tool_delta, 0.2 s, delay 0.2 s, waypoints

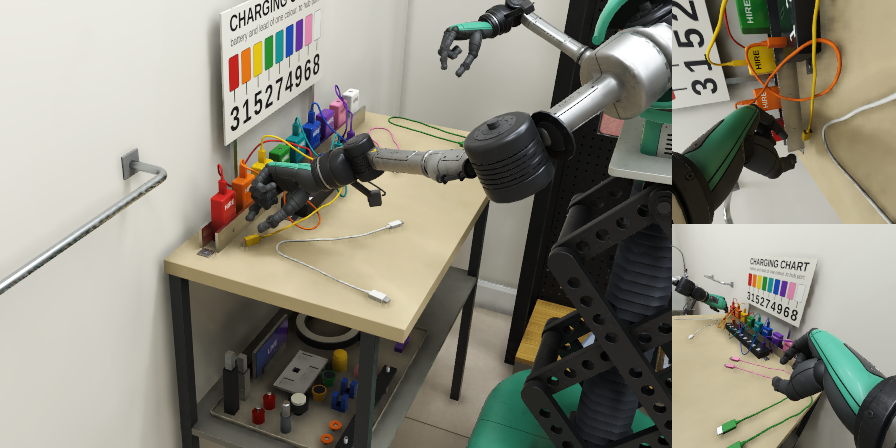R 285 581 1740, -31 78 -54, -90 -42 -10, 12, tips 15 28 124, 15 66 126, 7 43 74, -10 40 66, -21 39 60. L -110 690 1207, -67 62 -42, 53 0 -85, 15, tips 15 -26 124, 15 -68 125, 6 -43 74, -10 -40 66, -21 -39 59. Base. Camera 744, 2 50 87, 100 -4 0

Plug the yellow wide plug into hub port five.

R500500500500500500501t500500500i500500500m500500499r500500500l500500500 L516505512500500500501t500500500i499500500m500500499r500500500l500499498 B500500500
